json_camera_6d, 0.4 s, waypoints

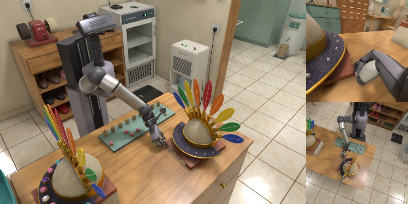R 66 212 1108, 64 66 39, -16 61 -78, 0, tips 17 37 68, 13 47 106, 5 37 62, -9 34 56. Base. Camera 839, -1 -81 -58
{"arm": {"position": [0.066, 0.212, 1.108], "rotation": [0.751, -0.439, -0.493, -0.158, 0.605, -0.780], "gripper": 0.000, "thumb": [0.017, 0.037, 0.068], "index": [0.013, 0.047, 0.106], "middle": [0.005, 0.037, 0.062], "ring": [-0.009, 0.034, 0.056]}, "base": [0.000, 0.000, 0.000]}

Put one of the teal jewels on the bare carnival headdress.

{"arm": {"position": [0.100, 0.185, 1.151], "rotation": [0.745, -0.407, -0.528, -0.214, 0.604, -0.767], "gripper": 0.000, "thumb": [0.018, 0.037, 0.068], "index": [0.015, 0.033, 0.102], "middle": [0.005, 0.037, 0.063], "ring": [-0.009, 0.033, 0.056]}, "base": [0.000, 0.000, 0.000]}
